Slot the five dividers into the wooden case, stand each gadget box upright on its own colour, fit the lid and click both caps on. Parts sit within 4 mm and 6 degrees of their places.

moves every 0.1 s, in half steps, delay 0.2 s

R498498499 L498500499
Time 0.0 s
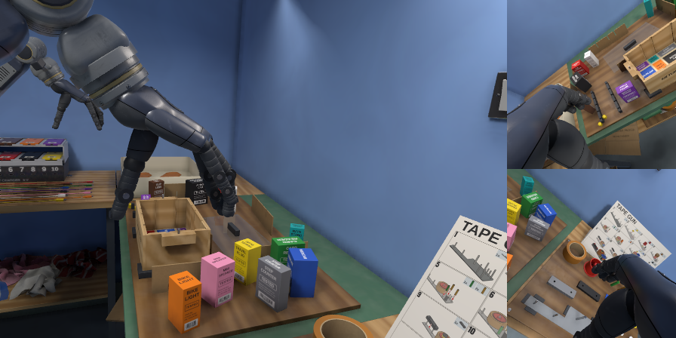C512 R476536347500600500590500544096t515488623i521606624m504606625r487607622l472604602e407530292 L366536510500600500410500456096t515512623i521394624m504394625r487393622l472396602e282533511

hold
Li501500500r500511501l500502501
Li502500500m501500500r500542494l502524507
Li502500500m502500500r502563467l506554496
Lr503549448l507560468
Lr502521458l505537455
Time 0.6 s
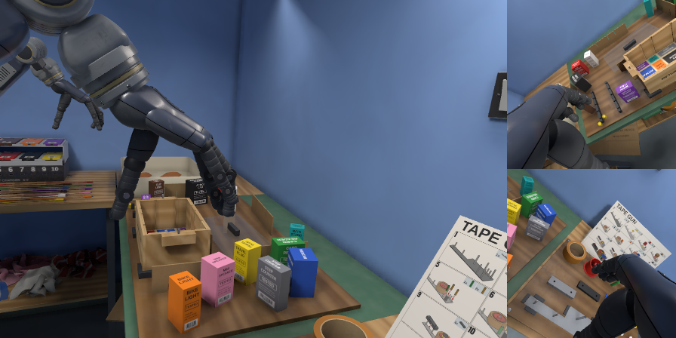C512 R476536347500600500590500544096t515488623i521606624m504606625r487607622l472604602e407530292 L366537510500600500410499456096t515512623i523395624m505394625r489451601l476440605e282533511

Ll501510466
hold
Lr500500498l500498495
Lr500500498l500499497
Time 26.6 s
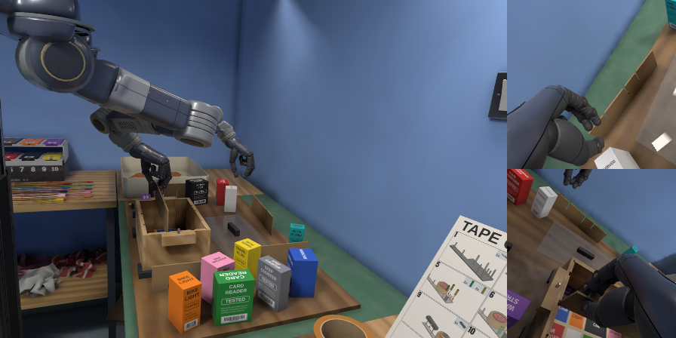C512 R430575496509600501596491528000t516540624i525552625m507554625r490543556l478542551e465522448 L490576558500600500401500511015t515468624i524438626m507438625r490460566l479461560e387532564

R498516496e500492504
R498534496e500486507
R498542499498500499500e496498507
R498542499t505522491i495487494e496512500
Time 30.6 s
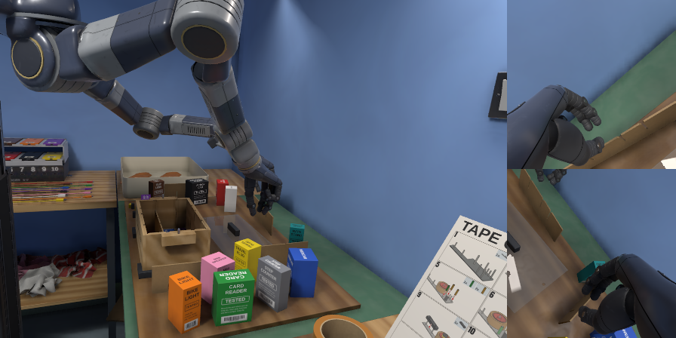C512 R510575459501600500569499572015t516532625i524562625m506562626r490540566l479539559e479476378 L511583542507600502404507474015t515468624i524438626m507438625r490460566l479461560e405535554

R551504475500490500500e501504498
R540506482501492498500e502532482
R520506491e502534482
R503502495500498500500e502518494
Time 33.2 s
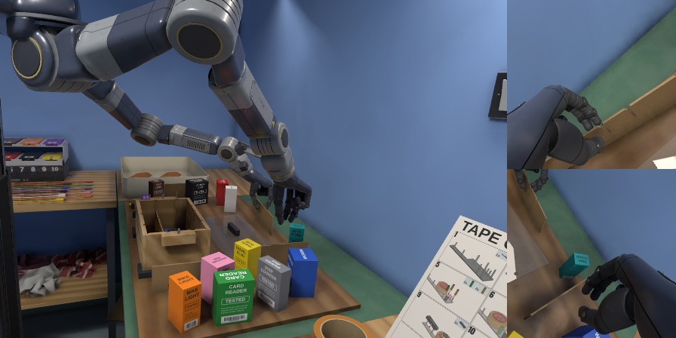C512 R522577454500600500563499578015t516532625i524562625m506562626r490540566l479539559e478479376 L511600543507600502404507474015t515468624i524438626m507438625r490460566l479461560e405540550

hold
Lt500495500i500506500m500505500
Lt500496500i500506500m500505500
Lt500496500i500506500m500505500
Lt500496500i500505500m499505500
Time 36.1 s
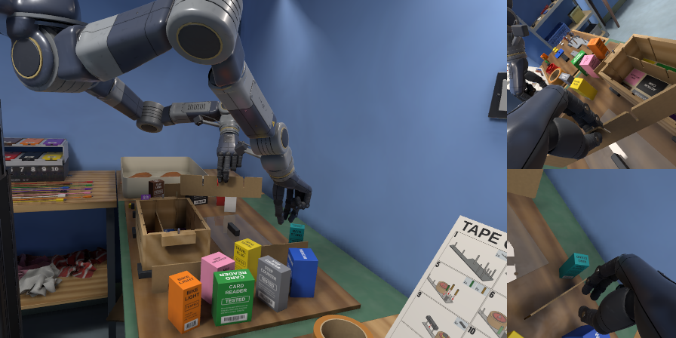C512 R522576454500600500563499578015t516532625i524562625m506562626r490540566l479539559e478479376 L476567503500600493501507600000t515461624i524448626m506447625r490458556l478459551e409528556

L458500454500560500500
L458500454500560500500
L458500454500560500500e544484468
L460500455502560501500e543482466
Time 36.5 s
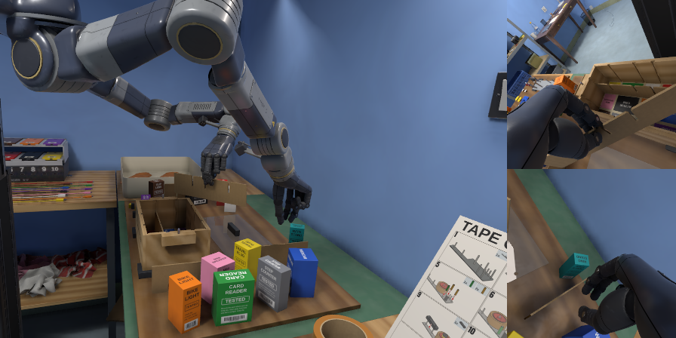C512 R522577454500600500563499578015t516532625i524562625m506562626r490540566l479539559e478479376 L467567493497600494546507588000t515461624i524448626m506447625r490458556l478459551e418527550

L460500455502558501500e543482461
L460500455499556502500e543468466
L465504461499548502500e541454472
L476508475500536500500e529468476
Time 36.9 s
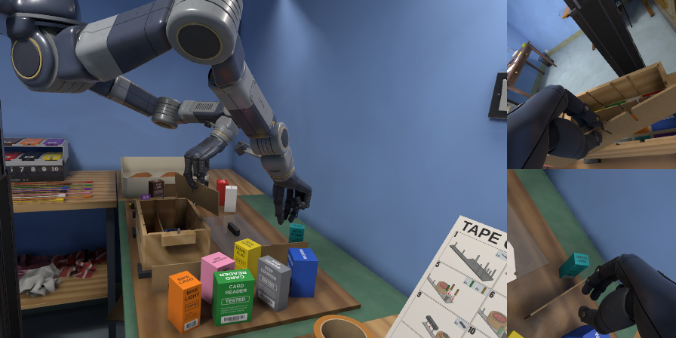C512 R522576454500600501563499578015t516532625i524562625m506562626r490540566l479539559e478479376 L457568481494600496584507554000t515461624i524448626m506447625r490458556l478459551e427521543

L485508486500520500500e515488484
L492502495500508500500e505500492
Le501500498
hold
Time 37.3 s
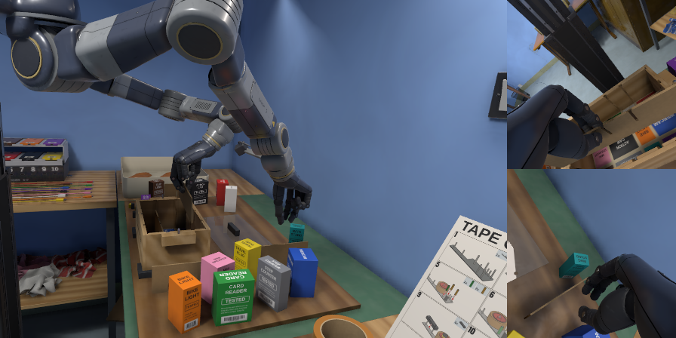C512 R522577453500600501563499578015t516532625i524562625m506562626r490540566l479539559e478479376 L454569477493600498592507538000t515461624i524448626m506447625r490458556l478459551e431517539

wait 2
L497500501
hold
L496500502
Li497509496r500499500
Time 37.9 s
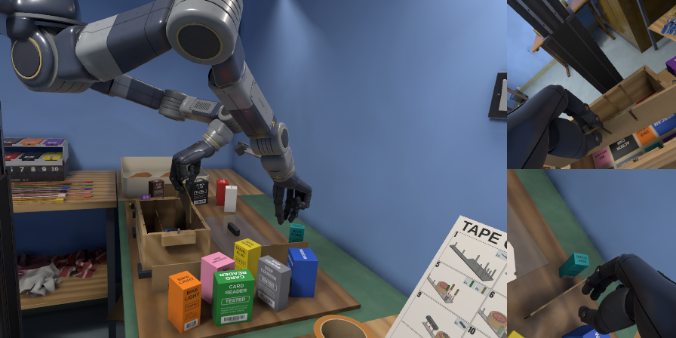C512 R522577454500600501563499578015t516532625i524562625m506562626r490540566l479539559e478479376 L454569477493600498592507538000t515461624i524448626m506447625r490458556l478459551e431517539

hold
hold
L499508502500492504500
L500516504499486509500
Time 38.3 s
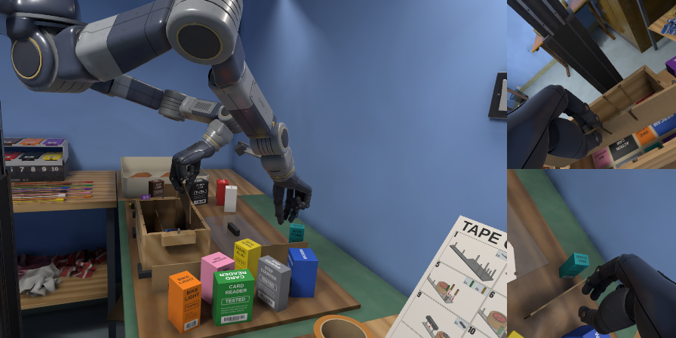C512 R522577454500600501563499578015t516532625i524562625m506562626r490540566l479539559e478479376 L454569478493600498592507538000t515461624i524448626m506447625r490457556l478459551e431517539

L500520504
L499524502
L497532501
L496538500
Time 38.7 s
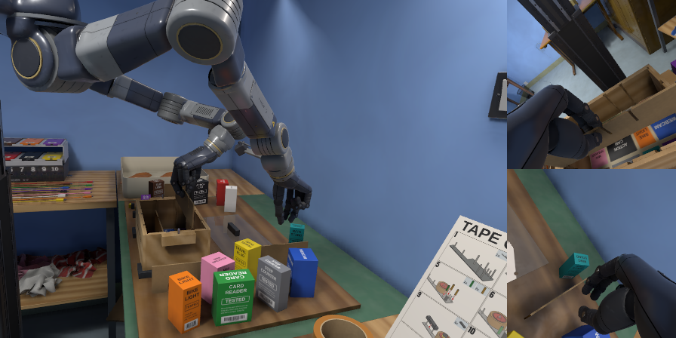C512 R522577454500600501563499578015t516532625i524562625m506562626r490540566l479539559e478479376 L454574478490599497589511543000t515461624i524448626m506447625r490457556l478459551e430520539

L496542500
L497546501500498496500e499512494
L496546500505500489500
L494544498510500480500
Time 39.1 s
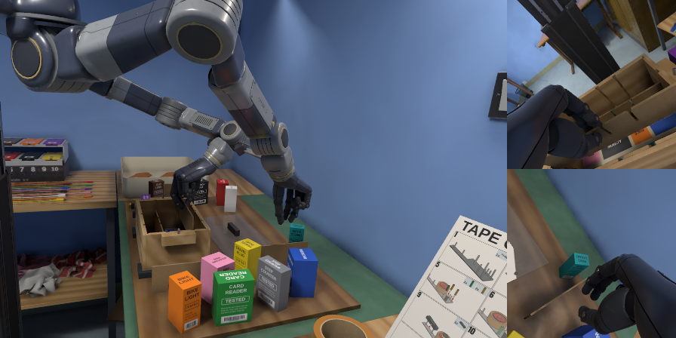C512 R522577454500600501563499578015t516532625i524562625m506562626r490540566l479539559e478479376 L454585478492600498589508544000t515461624i524448626m506447625r490457556l478459551e429524538

L492546497512500474500
L494544498512500474500
L494534498509500482500
L496526500504500490500
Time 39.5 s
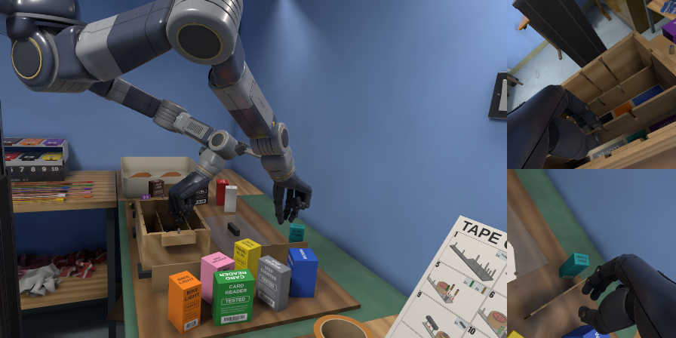C512 R522576454500600501563499578015t516532625i524562625m506562626r490540566l479539559e478479376 L453595478509599506589489544000t515461625i524449625m506447625r490457556l478459551e427526539

L497514501
hold
hold
Lt501492498i499504499m500503499
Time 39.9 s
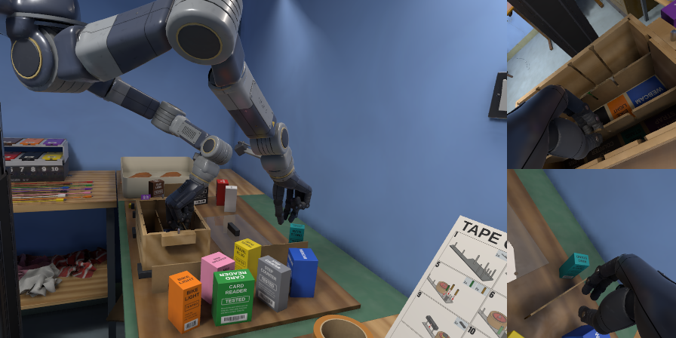C512 R522577454500600501563499578015t516532625i524562625m506562626r490540566l479539559e478479376 L453598478511599507589487543000t515462625i524449626m506447625r490457556l478459551e426528539

L498498499t500499500i500501500m500501500
L500496500t500501500i500499500m500499500
L499494502t500502500i500497500m500497500
L499480502496500510500t500503499i500495500m500496499e508488498
R497498501500502500500 L501462503490500520500t500506499i500492499m500493499r500501502l500501502
R496494502500514500500e502482515 L503446502487500525500t500504500m500494500r500501504l500501504
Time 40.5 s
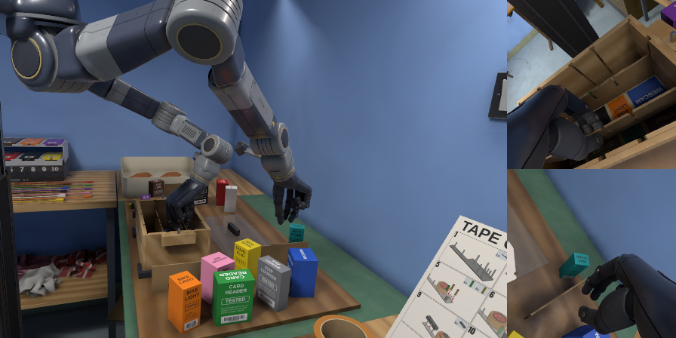C512 R522577454500600501563499578015t516532625i524562625m506562626r490540566l479539559e478479376 L453595478509599506589490544004t515464625i524445626m506444625r490457556l478459551e427527539

R494490506500528500500e504486517 L502436504487500527500t500502500i500496500l500501503
R495490508500542500500e504528493 L496430521490494520500r500501506l501502503
R497494508500554500500e507556488 L490428539496486507500l501502503
R501496510501562498500e512550507 L484450566500474500500r500501505l501501503
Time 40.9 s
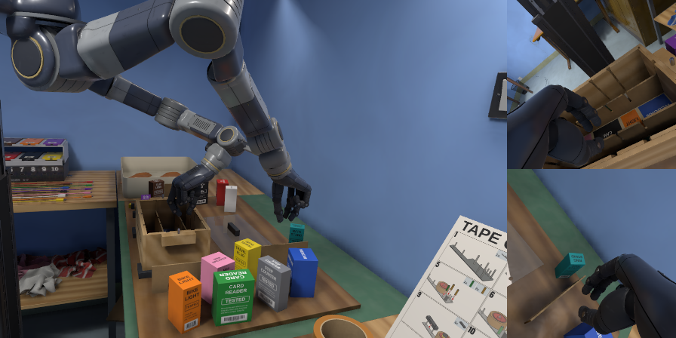C512 R522575454500600500577500564015t516532625i524562625m506562626r490540566l479539559e479479376 L454582479491600496589510545014t515468624i524439625m506439625r490459561l478460555e428523540

R500498512500562496500e517538530 L477480592500464500500r500500502
R499500513500562496500e518528542 L472496608500460500500r500500502l500500501
R497500512499562497500e519526552 L474500609500460500500l500500501
R499502509498562499500e518522561 L475502607500460500500
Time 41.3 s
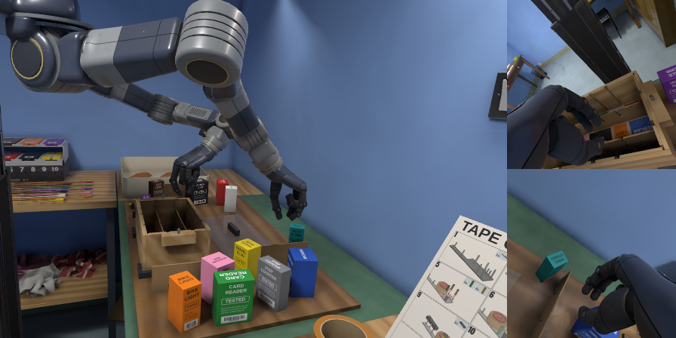C512 R523575457503600501599497516015t516532625i524562625m506562626r490540566l479539559e482488381 L449575501492600494572510569014t515468624i524439625m506439625r490460566l478462559e413523557

R500502507499562497500 L474502604503460499500
R499502509499562497500 L474502604503460499500e412500534
R498502506498562499500 L474500604500460500500e419494527
R498500506498560499500 L476500605500460500500e425494521
